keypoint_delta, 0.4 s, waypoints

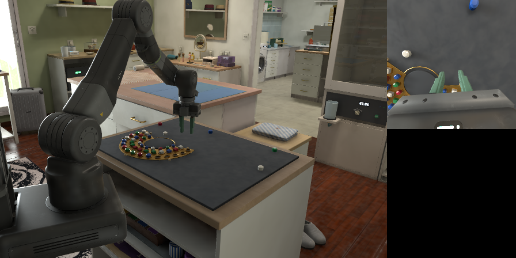R -20 465 1308, 1 100 3, 95 0 -31, 33. Base. Camera 533, 1 33 94, 100 -2 0

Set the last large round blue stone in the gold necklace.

R605520619503500508503499508 B500500500
